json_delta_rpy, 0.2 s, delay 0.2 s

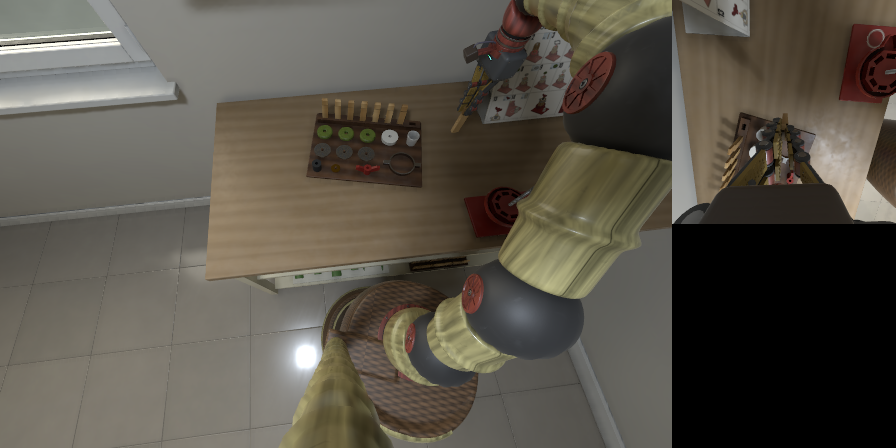R 662 -27 228, 1 0 -100, -89 -45 -1, 6. Base. Camera 32 204 779, 35 8 -93, 23 -97 0

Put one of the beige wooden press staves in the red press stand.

{"arm": {"position": {"x": -33.0, "y": -38.0, "z": 25.2}, "rotation": {"roll": -0.1, "pitch": 0.4, "yaw": 6.4}, "grip": 0.00}}
